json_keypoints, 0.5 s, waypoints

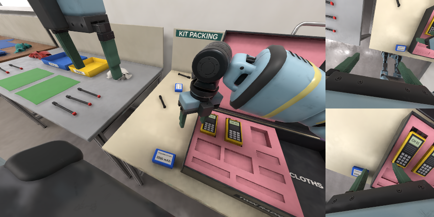R 471 40 127, 0 1 -100, 63 -78 -1, 69. L 366 276 321, 0 0 -100, 0 -100 0, 110. Base. Head 25 44. Camera 209 34 428, 65 30 -70, 42 -91 0
{"right": {"points": [471.4, 38.6, 247.0, 443.3, 74.7, 127.4, 499.6, 5.3, 126.6]}, "left": {"points": [365.7, 275.7, 440.7, 365.7, 210.7, 320.7, 365.7, 340.7, 320.7]}, "base": [0.0, 0.0, 0.000], "head": [0.434, 0.777]}

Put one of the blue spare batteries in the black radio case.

{"right": {"points": [421.3, 72.7, 239.8, 381.5, 93.6, 119.9, 462.1, 55.2, 119.7]}, "left": {"points": [365.7, 275.8, 440.7, 365.7, 210.8, 320.7, 365.7, 340.8, 320.7]}, "base": [0.0, -0.1, 0.000]}
